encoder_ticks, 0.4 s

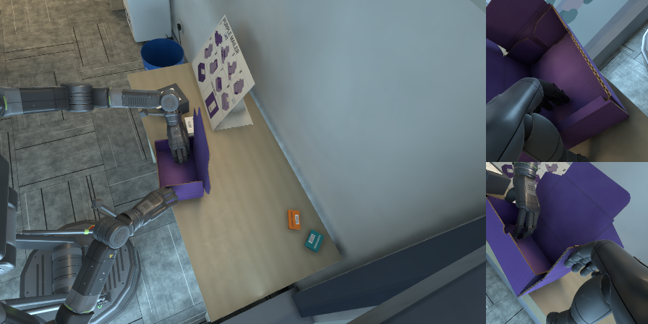R joints 20 25 -42 119 14 -56 23, 444 -25 891, 33 22 -92, 78 49 39, 70, tips 15 4 125, 21 89 126, 4 89 125, -13 90 122, -27 89 109. L joints 51 28 -43 53 82 -79 -85, 542 225 800, 6 5 -100, 3 100 5, 84, tips 15 3 124, 21 -94 126, 5 -98 126, -13 -97 122, -27 -96 107. Torso joints 324. Base. Camera 460 -434 1862, 27 44 -86, 94 -30 14
2278,2337,1575,3403,2204,1406,2311,70,15,4,125,21,89,126,4,89,125,-13,90,122,-27,89,109,2634,2369,1558,2656,2980,1144,1077,84,15,3,124,21,-94,126,5,-98,126,-13,-97,122,-27,-96,107,324,0,0,2048

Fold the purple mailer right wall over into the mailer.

2377,2405,1522,3331,2446,1518,2154,71,15,4,125,21,89,126,4,89,125,-13,89,122,-27,92,108,2628,2363,1537,2653,2951,1159,1088,84,15,2,124,20,-100,126,5,-92,127,-13,-97,122,-27,-97,106,324,0,0,2048
